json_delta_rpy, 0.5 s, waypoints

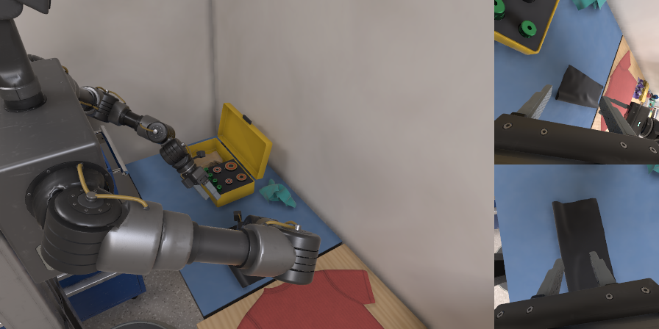R 461 -58 87, 10 44 -89, 99 -3 10, 46. L 473 158 144, 38 -54 -75, 13 -77 62, 83. Base. Camera 88 -672 1072, 41 64 -65, 85 -52 3

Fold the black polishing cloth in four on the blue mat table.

{"right": {"position": {"x": -10.6, "y": 32.6, "z": -2.6}, "rotation": {"roll": -3.7, "pitch": 2.4, "yaw": 0.5}, "grip": 0.44}, "left": {"position": {"x": -6.6, "y": 14.3, "z": -8.8}, "rotation": {"roll": -15.4, "pitch": 15.3, "yaw": 10.8}, "grip": 0.82}}
